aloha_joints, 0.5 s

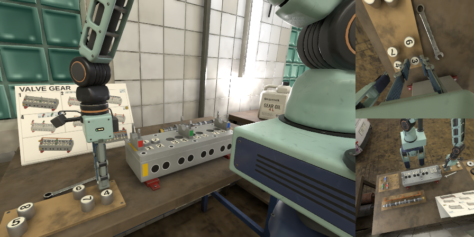R joints -49 47 -8 104 11 30 -56, 386 332 869, 0 0 -100, 100 0 0, 34. Torso joints 440. Base. Camera -89 393 1159, 81 -52 -27, -53 -85 2
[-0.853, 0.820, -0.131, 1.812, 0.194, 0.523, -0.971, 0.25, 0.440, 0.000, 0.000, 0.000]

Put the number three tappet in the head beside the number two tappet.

[-0.858, 0.779, -0.138, 1.822, 0.186, 0.553, -0.967, 0.15, 0.440, 0.000, 0.000, 0.000]
